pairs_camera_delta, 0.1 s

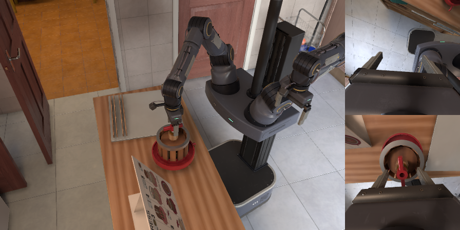R 2 53 1414, 1 72 70, -29 -67 69, 80. L 450 -10 1201, 0 72 70, -52 -60 61, 110. Base. Camera 1233, 0 -72 -69

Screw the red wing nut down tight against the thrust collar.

R: position x=-25 y=-8 z=+8 rotation rx=+0.1 ry=-0.7 rz=-0.7 | L: position x=+0 y=+0 z=+0 | base forward=+0 left=+0 turn_left=+0.0
